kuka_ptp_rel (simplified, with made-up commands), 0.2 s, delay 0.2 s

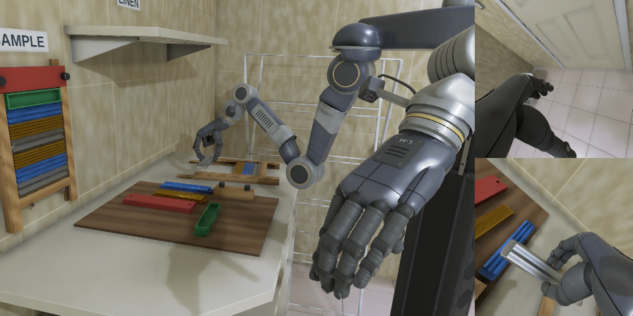R joints 63 23 4 105 14 -94 -21, 308 -567 98, 0 1 -100, 76 -65 0, 27, tips 15 25 124, 23 67 125, 6 67 126, -10 43 56, -22 41 51. L joints 46 63 -57 106 43 -97 34, 522 218 221, 0 0 -100, -100 0 0, 96, tips 15 12 123, 21 -106 124, 4 -106 125, -13 -107 122, -28 -104 102. Torso joints 630. Base. Camera 817 430 426, -51 -81 -28, -85 52 4

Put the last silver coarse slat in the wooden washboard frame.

R: PTP_REL {A1 2.58, A2 6.36, A3 0.84, A4 -10.63, A5 0.53, A6 2.75, A7 -4.66}
R: GRIP(11.9)
